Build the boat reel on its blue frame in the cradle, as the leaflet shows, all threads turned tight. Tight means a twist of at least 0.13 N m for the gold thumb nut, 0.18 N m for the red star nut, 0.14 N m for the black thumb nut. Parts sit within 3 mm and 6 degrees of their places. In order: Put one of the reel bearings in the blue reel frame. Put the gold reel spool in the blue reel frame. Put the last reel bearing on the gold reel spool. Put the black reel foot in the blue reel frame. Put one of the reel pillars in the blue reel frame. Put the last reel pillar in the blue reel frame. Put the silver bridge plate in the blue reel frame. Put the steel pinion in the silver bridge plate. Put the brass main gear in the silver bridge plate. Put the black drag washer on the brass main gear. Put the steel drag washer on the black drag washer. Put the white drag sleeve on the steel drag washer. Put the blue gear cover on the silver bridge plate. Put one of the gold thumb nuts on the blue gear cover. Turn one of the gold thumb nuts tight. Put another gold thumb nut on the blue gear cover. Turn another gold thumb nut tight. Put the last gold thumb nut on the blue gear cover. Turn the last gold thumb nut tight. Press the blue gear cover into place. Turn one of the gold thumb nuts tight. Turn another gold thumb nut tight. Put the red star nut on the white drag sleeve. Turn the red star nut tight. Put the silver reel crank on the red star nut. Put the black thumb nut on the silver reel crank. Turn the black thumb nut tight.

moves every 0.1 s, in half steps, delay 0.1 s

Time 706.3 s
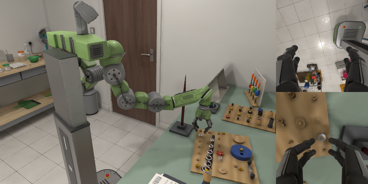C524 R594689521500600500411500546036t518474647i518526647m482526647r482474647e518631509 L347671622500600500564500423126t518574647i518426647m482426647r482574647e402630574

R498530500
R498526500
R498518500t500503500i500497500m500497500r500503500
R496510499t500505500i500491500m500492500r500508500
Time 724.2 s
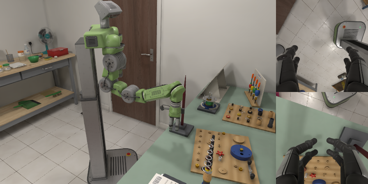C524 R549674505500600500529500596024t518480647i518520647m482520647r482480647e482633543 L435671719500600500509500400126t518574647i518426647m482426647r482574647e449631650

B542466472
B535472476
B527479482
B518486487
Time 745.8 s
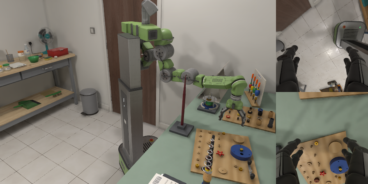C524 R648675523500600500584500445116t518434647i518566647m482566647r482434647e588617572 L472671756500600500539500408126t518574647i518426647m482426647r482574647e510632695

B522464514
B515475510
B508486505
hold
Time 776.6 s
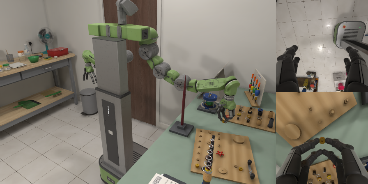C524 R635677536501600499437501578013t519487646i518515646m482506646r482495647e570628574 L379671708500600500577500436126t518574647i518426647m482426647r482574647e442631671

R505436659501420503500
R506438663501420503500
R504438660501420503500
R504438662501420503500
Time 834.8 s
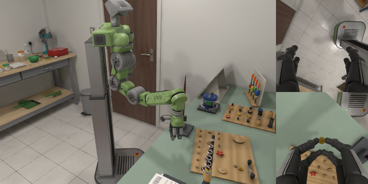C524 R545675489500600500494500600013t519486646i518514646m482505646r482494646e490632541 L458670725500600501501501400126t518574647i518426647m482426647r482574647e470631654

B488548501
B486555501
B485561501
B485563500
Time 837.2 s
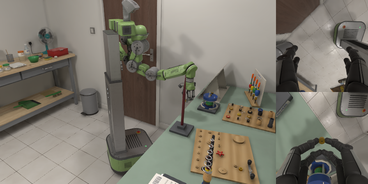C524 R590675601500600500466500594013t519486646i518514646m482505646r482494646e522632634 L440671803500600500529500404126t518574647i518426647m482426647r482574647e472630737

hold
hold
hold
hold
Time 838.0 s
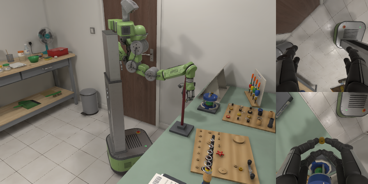C524 R589674600500600500466500594013t519486646i518514646m482505646r482494646e522632634 L440671803500600500529500404126t518574647i518426647m482426647r482574647e471631737

R544436507500492500500
R590416511500484500500
R627418517500478500500
R646432519500476498500
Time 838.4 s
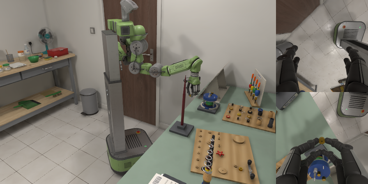C524 R605660602499600500456500590013t519486646i518514646m482505646r482494646e538620630 L439671803500600500529500404126t518574647i518426647m482426647r482574647e471631737

R646454519500476498500
R637474519500476498500e612428489 Le500502500
R629488519499476496500
R610512515499480496500
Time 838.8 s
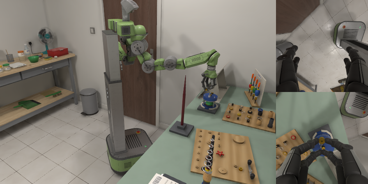C524 R635654607498600500442499581012t519486646i518514646m482505646r482494646e562605627 L440671803500600500529500404126t518574647i518426647m482426647r482574647e471631737

R582556510499486496500
R553576507499490496500
R523558503
R506522501
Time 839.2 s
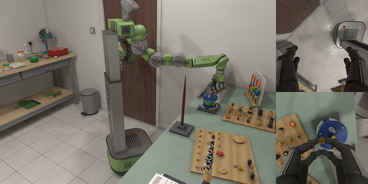C524 R647664608498600500436498576012t519486646i518514646m482505646r482494646e572603627 L440671803500600500529500404126t518574647i518426647m482426647r482574647e471631737

hold
R496502501499500496500
hold
R498500500
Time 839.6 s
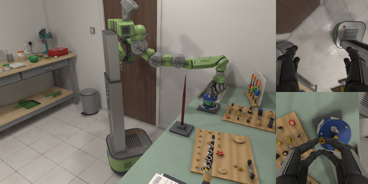C524 R647666608500600500435500576012t519486646i518514646m482505646r482494646e572605627 L439671803500600500529500404126t518574647i518426647m482426647r482574647e471631737

R496500499
R490502492
R485502489
R485502489
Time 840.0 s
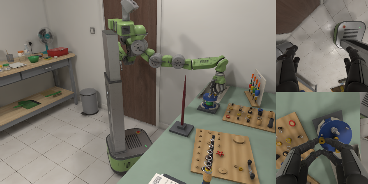C524 R646667607501600500435500576012t519486646i518514646m482505646r482494646e571606627 L440671803500600500529500404126t518574647i518426647m482426647r482574647e471631737

R490506492
R495512497
R496516501
R496514501
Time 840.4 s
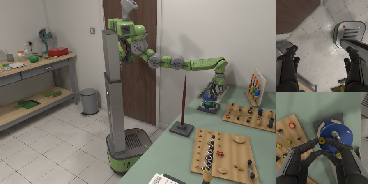C524 R645669606501600500435500576012t519486646i518514646m482505646r482494646e570608626 L440671803500600500529500404126t518574647i518426647m482426647r482574647e471631737

R496512501
R500504500500500500500
hold
hold
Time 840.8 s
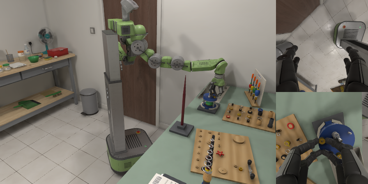C524 R645670606500600500436500576012t519486646i518515647m482505646r482494646e570608626 L440671803500600500529500404126t518574647i518426647m482426647r482574647e471631737

R498500500
R498502500
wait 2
R501500494500544500500
R503500487500588500500
R502500483500608500500
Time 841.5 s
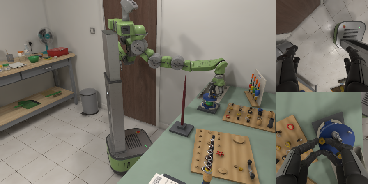C524 R645670605500600500452500588012t519486646i518515647m482505646r482494646e571606626 L440671803500600500529500404126t518574647i518426647m482426647r482574647e471631737

R500500484500610500500e504490491
R498500484500610500500e500500492
R494500483500612498500e498506492
R490500484500610498500e494506493
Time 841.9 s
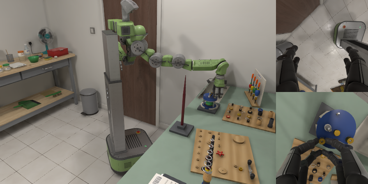C524 R646671602500600500519500598012t519486646i518515646m482505646r482494646e572605624 L440671803500600500529500404126t518574647i518426647m482426647r482574647e471631737

R487500487500610500500e494506493
R485500489500610500500e493512495
R484500491500610500500e489512496
R480500494500610500500
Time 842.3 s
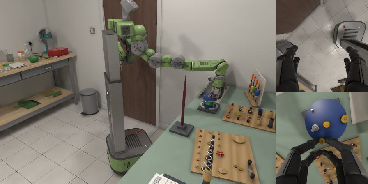C524 R644671600500600500583500555012t519486646i518515646m482505646r482494646e570606623 L440671803500600500529500404126t518574647i518426647m482426647r482574647e471631737

R481500498500604500500t500507498i500490496m500491496r500509496e484512502
R487500499500568500500t500502499i500496499m500497499r500503499
R494500499t500499500i500501500m500501500r500499500
Rt500499500i500501500m500501500r500499500
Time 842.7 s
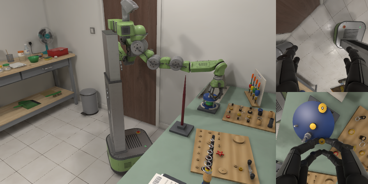C524 R641671599500600500600500491013t519486646i518515646m482505646r482493646e568608623 L440671803500600500529500404126t518574647i518426647m482426647r482574647e471631737

Rt500498500i500502500m500502500r500498500
Rt500498500i500503500m500502500r500498500
Rt500496500i500504500m500503500r500497500
Ri500504501
Rt500496500i500504501
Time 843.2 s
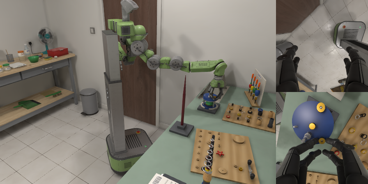C524 R641671599500600500599500490019t519482646i518518646m482508646r482490646e568608623 L440671803500600500529500404126t518574647i518426647m482426647r482574647e471631737

Ri500504501
R498498502500494500500t500499500
R505496503500456500500t500502500i500504501
R513494503500414498500t500504500
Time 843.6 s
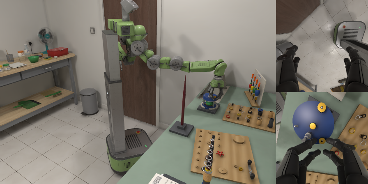C524 R641670599500600500600500502025t519480646i518520647m482510646r482489646e568608623 L440671803500600500529500404126t518574647i518426647m482426647r482574647e471631737

R515494505500394498500m500501500r500499500
R514496507500390500500i500498500m500507500r500494500
R511496512498388500500t500500501i500496499m500508500
R509496514500388498500t500499500
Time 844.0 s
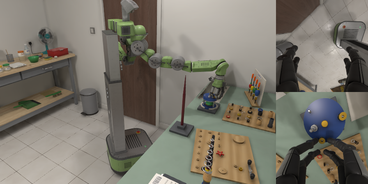C524 R644670600500600500577500564022t519483646i518521647m482512646r482486646e570608623 L440671803500600500529500404126t518574647i518426647m482426647r482574647e471631737

R505498515500388500500
R503498516500388500500i500499500
R500496518500388500500r500499500
R496498517500388500500
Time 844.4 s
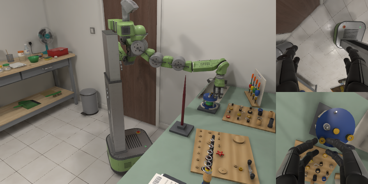C524 R646670603500600500507500600020t519482646i518518646m482517646r482483646e572609624 L440671803500600500529500404126t518574647i518426647m482426647r482574647e471631737

R491498516500388498500e494530511
R491498516500396498500
R492498510500434500500
R495496505500474500500
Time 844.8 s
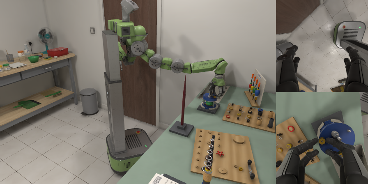C524 R645670606500600500435500576020t519482646i518518646m482518646r482482646e570614626 L440671803500600500529500404126t518574647i518426647m482426647r482574647e471631737

hold
hold
R498498498t500502500i500498500m500498500r500502500
Rt500504500i500496500m500496500r500504500
Rm500496500
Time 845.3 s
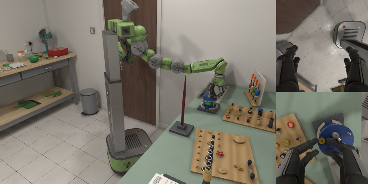C524 R645670606500600500433500574018t519483646i518517646m482517646r482483646e570614626 L440671803500600500529500404126t518574647i518426647m482426647r482574647e471631737

Rt500504500i500501500m500496500r500504500
Rt500501499i500496498m500498499r500502499
Rt500504498i500491496m500494497r500506497
Rt500507497i500486495m500489496r500510496
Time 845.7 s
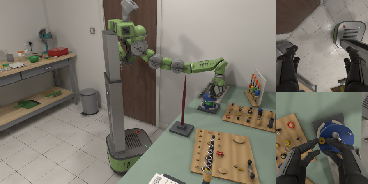C524 R645670606500600500433500575015t519485646i518517646m482513646r482487646e570614626 L440671803500600500529500404126t518574647i518426647m482426647r482574647e471631737

Rm500490496r500509496
R498498500500506500500t500508497r500507497
R501498496500544500500i500487495r500505498
R504498489500584500500t500507498i500489497m500498499r500502500
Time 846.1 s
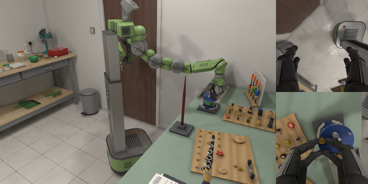C524 R645670606500600500437500578013t519486646i518515646m482506643r482493643e571614626 L440671803500600500529500404126t518574647i518426647m482426647r482574647e471631737

R503498485500606500500t500506498i500491497m500499500r500501500
R500496484500610500500i500489496m500498499r500503499e506484490 Le500498500
R497498484500610500500t500507497i500487495m500496498r500504498
R495498485500610500500t500508497m500495498r500505498
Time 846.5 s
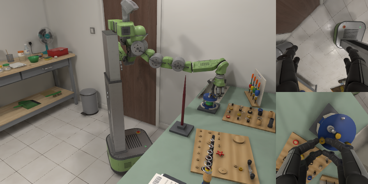C524 R646670603500600500497500600013t519486646i518515646m482506644r482493644e572610625 L440671803500600500529500404126t518574647i518426647m482426647r482574647e471631737

R491498486500610500500
R487498487500610500500
R485498489500612500500
R484498491500612500500e485500499
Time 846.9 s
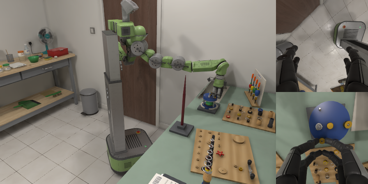C524 R645670600500600500569500573013t519486646i518515646m482506643r482493643e571608623 L440671803500600500529500404126t518574647i518426647m482426647r482574647e471631737

R482496494500610500500e486504501
R481498498500602500500t500506498i500490497m500497499r500503499
R487498499500566500500t500502499i500497499m500499499r500501499
R494498499500526500500t500499500i500501500m500501500r500499500
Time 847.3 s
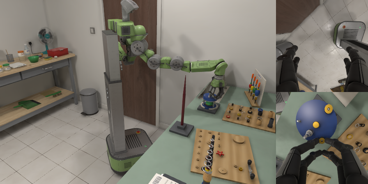C524 R642670599500600500600500503013t519486646i518515646m482506644r482493643e568608623 L440671803500600500529500404126t518574647i518426647m482426647r482574647e471631737

Ri500501500m500501500r500499500
Rt500498500i500502500m500502500r500498500
Rt500498500i500502500m500502500r500498500
hold
Ri500500499m500504501r500496501
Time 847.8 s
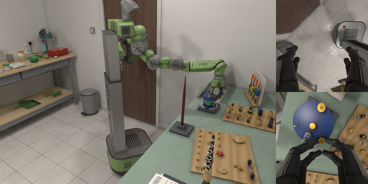C524 R641670598500600500600500492018t519483646i518517647m482508644r482491643e568608623 L440671803500600500529500404126t518574647i518426647m482426647r482574647e471631737

R498496502500494500500i500500499m500506502r500494502
R505496503500456500500i500500501m500507502r500494502
R511498504500416500500i500501501m500506502r500495502
R513498505500394498500m500504501r500496501
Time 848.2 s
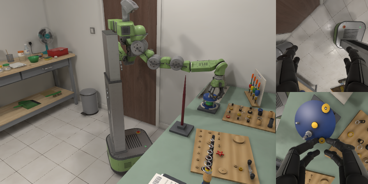C524 R642670599500600500599500512019t519483646i518518646m482514645r482485645e568608623 L440671803500600500529500404126t518574647i518426647m482426647r482574647e471631737

R512498508500390498500m500503501
R511498512500388500500r500498501
R509498514498388500500
R506496517500390498500
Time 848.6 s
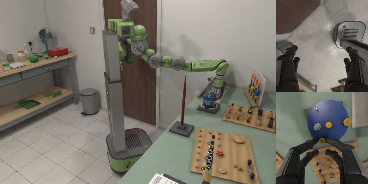C524 R645670601500600500553500585019t519483646i518518647m482518646r482482647e571608623 L440671803500600500529500404126t518574647i518426647m482426647r482574647e471631737

R502496518500390498500
R498498517500390500500
R496498517500390500500
R494498518500390500500
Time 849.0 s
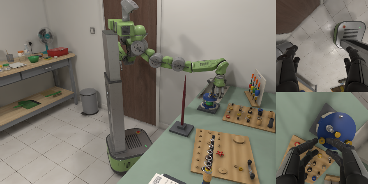C524 R646670604500600500487500599019t519483646i518518647m482518646r482482647e571610625 L440671803500600500529500404126t518574647i518426647m482426647r482574647e471631737

R491500516500396500500
R492500510500434500500e497520505
R495498503500474500500
hold
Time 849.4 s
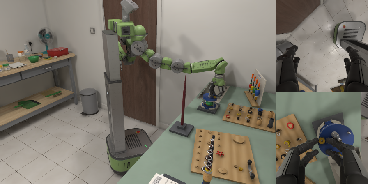C524 R645670606500600500434500575019t519483646i518518647m482518646r482482647e570614626 L440671803500600500529500404126t518574647i518426647m482426647r482574647e471631737

hold
hold
R498496500
Rt500504500i500494500m500495500r500506500
hold
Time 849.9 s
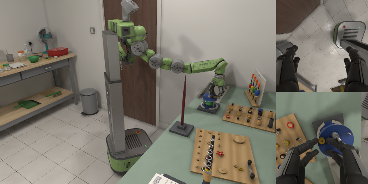C524 R645670606500600500433500575019t519483646i518518647m482518647r482482647e571614626 L440671803500600500529500404126t518574647i518426647m482426647r482574647e471631737

Rt500504500m500495500
Rt500502499i500496498m500498499r500503498
Rt500505498i500491496m500494497r500506497
Rt500508496i500486494m500490495r500510495
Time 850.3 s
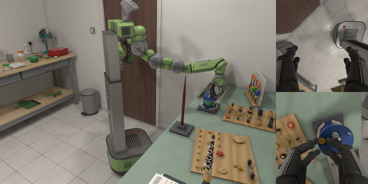C524 R645670606500600500434500575015t519485647i518515647m482513646r482488646e571614626 L440671803500600500529500404126t518574647i518426647m482426647r482574647e471631737

R500498498500524498500r500509496
R502496491500566498500t500507498i500490496m500496499r500504499
R503496487500598500500t500504499i500493498m500502501r500498501
R503496485500608500500t500505499i500492497m500501501r500500501
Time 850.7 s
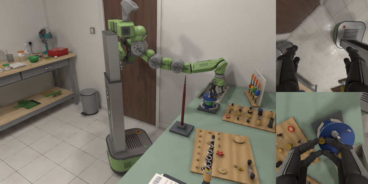C524 R645670605500600500450500587013t518486646i518515647m482507643r482494643e571614626 L440671803500600500529500404126t518574647i518426647m482426647r482574647e471631737

R498498484500610500500t500506498i500490497m500499500r500501500
R496498482500610500500i500488496m500497499r500503499
R492498483500610500500t500508497i500487495m500495498r500505498e498492492 Le500498500
R489496486500610500500i500486494m500494497r500506497e492498493
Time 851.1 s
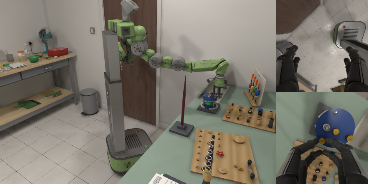C524 R646670602500600500536500593013t518486646i518515647m482507644r482493644e571609624 L440671803500600500529500404126t518574647i518426647m482426647r482574647e471631737

R485498489500610500500t500509496i500485493e493502495
R483498489500610500500i500485494e489496496 Le500500500
R482496492500610500500
R481496496500610500500
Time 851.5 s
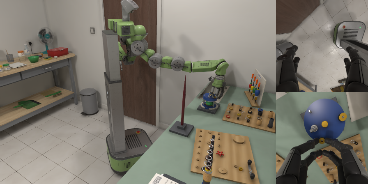C524 R644670599500600500587500549012t518486646i518514647m482507643r482494644e570609623 L440671803500600500529500404126t518574647i518426647m482426647r482574647e471630737

R484498500500588500500t500504498i500493497m500497499r500503499
R490496500500544500500t500500501i500499500m500499500r500501500
R496496501500512500500t500499500i500501500m500501500r500499500
R498498500t500499500i500501500m500502500r500498500
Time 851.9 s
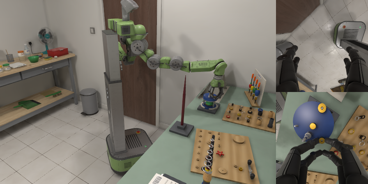C524 R641670599500600500600500492014t518485646i518515647m482507644r482494644e567608623 L440671803500600500529500404126t518574647i518426647m482426647r482574647e471631737

Rt500498500i500502500m500502500r500498500
Rt500498500i500502500m500503500r500497500
Rm500502500r500498500
Rm500504501r500495501
Rm500506502r500494502
Rm500506502r500493502
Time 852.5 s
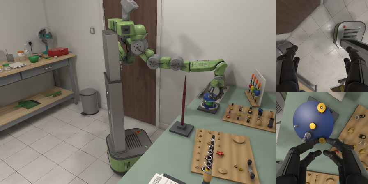C524 R641670599500600500600500492019t518482647i518518647m482510644r482490644e568608623 L440671803500600500529500404126t518574647i518426647m482426647r482574647e471631737

R500498502500476500500m500505502
R507498503500434500500m500503501r500496501
R513496503500404500500m500502501
R514498507500392498500
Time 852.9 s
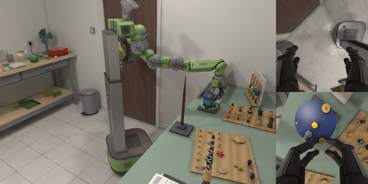C524 R642670599500600500599500512020t518482647i518518647m482516646r482484646e569608623 L440671803500600500529500404126t518574647i518426647m482426647r482574647e471631737

R512498510500390498500
R509498512500388500500e510510506
R507496515500388500500
R504498518500390500500
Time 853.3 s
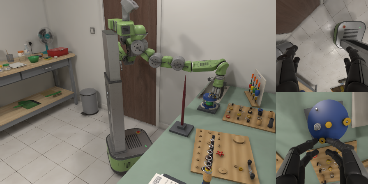C524 R645670600500600500561500579020t518482647i518518647m482517647r482482646e571608623 L440671803500600500529500404126t518574647i518426647m482426647r482574647e471631737

R502494518500390498500
R498498517500390500500
R494500518500390500500
R492498518500390498500
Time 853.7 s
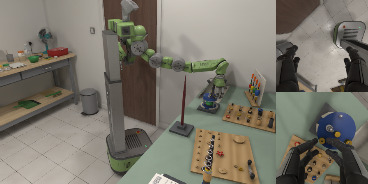C524 R646670604500600500487500599020t518482647i518518647m482517647r482482646e572611625 L440671803500600500529500404126t518574647i518426647m482426647r482574647e471631737

R491498514500412498500
R493498508500454500500
R496498501
hold
